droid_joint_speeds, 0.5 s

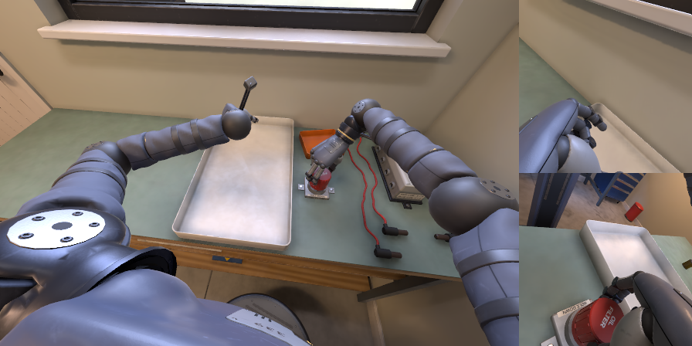R joints 79 -2 -85 35 114 -96 -109, 557 24 78, 1 0 -100, -83 56 0, 51, tips 15 14 124, 25 79 125, 6 79 126, -10 43 56, -22 42 51. L joints 49 54 -55 114 9 -90 145, 618 330 176, 77 -13 -62, -17 -99 0, 39, tips 15 -10 124, 15 -84 125, 6 -43 74, -10 -40 67, -22 -39 60. Torso joints 712. Base. Head 26 51. Camera 118 35 578, 56 28 -78, 44 -90 0

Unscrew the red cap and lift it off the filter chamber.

[-0.03, 0.56, -0.07, 0.96, -0.02, 0.92, 1.33, 0.27, -0.001, -0.032, 0.002, 0.000, 0.030, 0.001, 0.000, 0.028, 0.002, 0.001, -0.002, 0.008, 0.000, -0.003, 0.006, 0.00, 0.01, 0.00, 0.01, 0.00, 0.00, 0.00, 0.59, 0.000, 0.000, 0.000, 0.000, 0.000, 0.000, 0.000, 0.000, 0.000, 0.000, 0.000, 0.000, 0.000, 0.000, 0.000, 0.000, 0.000, 0.000, 0.000, 0.00, 0.00]
